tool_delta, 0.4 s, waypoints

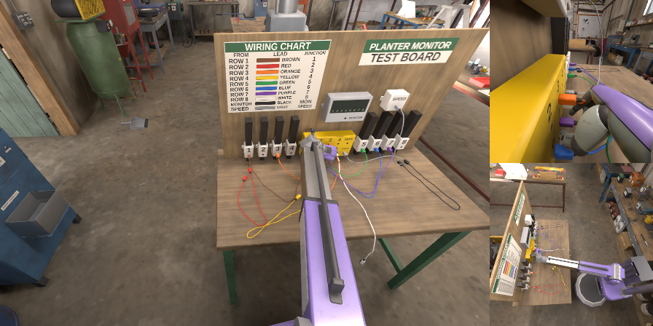R 438 762 908, 16 81 57, 98 -7 -19, 15, tips 16 24 122, 15 72 123, 6 35 82, -8 30 76, -18 32 67. Base. Camera 1692, 0 67 74, 100 0 0

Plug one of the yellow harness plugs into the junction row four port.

R463491414499500502499t499500500i500499500m500501504r500501502l500501502 B500500500
